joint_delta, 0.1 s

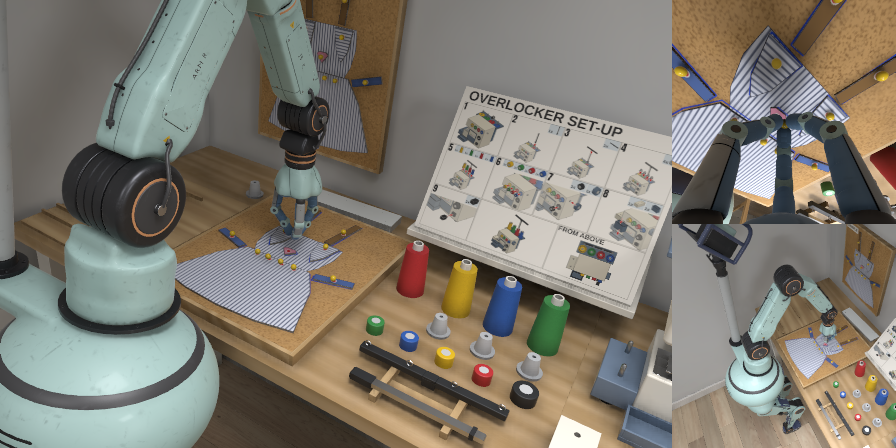R joints 3 21 123 1 27 75, 379 -18 47, -1 0 -100, 21 -98 0, 5, tips 0 -10 146, 10 6 146, -9 5 146. Torso joints 262. Base. Camera -525 -574 668, 78 40 -49, 50 -86 9

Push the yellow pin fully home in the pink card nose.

R504504481499516406495t500506497i492496495m508495495
